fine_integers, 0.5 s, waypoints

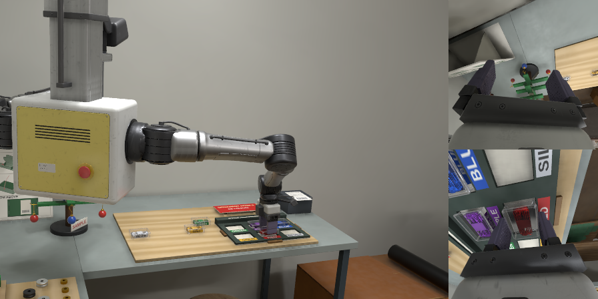R 470 -554 807, 3 -6 -100, -87 -50 1, 51. L 585 272 1085, 0 0 -100, 0 -100 0, 94. Base. Camera -1318 -595 1493, 97 12 -22, 14 -99 7
46999,-55371,80715,26873,-15484,829,5069,58507,27173,108530,31416,9,2,9400,0,0,0

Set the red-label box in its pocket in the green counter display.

46990,-55301,79828,27179,-15678,155,4769,58508,27179,108535,31415,7,2,9400,-7,6,-2
